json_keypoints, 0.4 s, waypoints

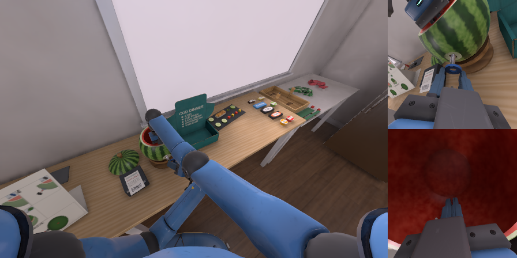R 572 188 158, -6 -4 -100, 51 -86 0, 4. L 463 117 146, 54 75 -38, 36 -61 -71, 34. Base. Camera 111 0 783, 70 0 -72, 0 -100 0
{"right": {"points": [579.4, 192.4, 278.1, 565.5, 198.6, 158.4, 578.0, 177.7, 158.4]}, "left": {"points": [398.8, 26.6, 191.2, 473.0, 100.4, 126.5, 453.6, 133.6, 164.9]}, "base": [0.0, 0.0, 0.000]}

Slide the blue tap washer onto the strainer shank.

{"right": {"points": [572.7, 191.6, 275.4, 558.0, 199.0, 155.8, 571.9, 175.6, 155.7]}, "left": {"points": [395.8, 40.1, 180.0, 468.4, 116.0, 117.1, 450.8, 145.8, 151.7]}, "base": [-0.1, 0.1, 0.000]}
